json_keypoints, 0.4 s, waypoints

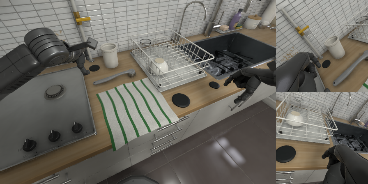R 416 -363 308, 2 26 -97, 100 -5 1, 49, tips 15 3 125, 16 91 126, 6 43 74, -10 40 66, -22 39 59. L 532 215 342, 26 -8 -96, -95 -20 -24, 39, tips 15 -10 115, 15 -84 116, 6 -44 74, -10 -40 66, -21 -39 60. Base. Head 0 45. Camera 95 -1 655, 67 0 -74, 0 -100 0
{"right": {"points": [413.8, -393.4, 423.8, 381.4, -361.2, 307.5, 450.5, -364.3, 308.0], "thumb": [15.3, 2.9, 124.9], "index": [15.5, 90.8, 126.2], "middle": [5.9, 43.5, 73.9], "ring": [-10.2, 39.9, 66.1], "little": [-21.7, 38.9, 59.4]}, "left": {"points": [501.3, 223.7, 457.7, 504.1, 208.7, 335.1, 560.2, 220.3, 349.1], "thumb": [15.4, -9.8, 114.5], "index": [15.3, -83.8, 115.6], "middle": [6.1, -43.6, 74.2], "ring": [-9.6, -40.3, 66.2], "little": [-21.3, -39.0, 60.1]}, "base": [0.0, 0.0, 0.000], "head": [0.003, 0.785]}

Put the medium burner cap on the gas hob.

{"right": {"points": [449.3, -330.9, 390.5, 420.6, -271.8, 284.6, 487.8, -278.0, 284.5], "thumb": [15.3, 2.0, 124.1], "index": [15.4, 91.3, 125.3], "middle": [6.1, 43.5, 73.9], "ring": [-10.1, 40.0, 65.9], "little": [-21.2, 39.3, 59.5]}, "left": {"points": [542.7, 250.1, 440.7, 551.9, 223.1, 320.5, 602.2, 251.2, 332.4], "thumb": [15.4, -9.4, 114.8], "index": [15.3, -84.1, 115.9], "middle": [6.1, -43.5, 73.6], "ring": [-9.7, -40.4, 65.4], "little": [-20.9, -39.2, 59.5]}}
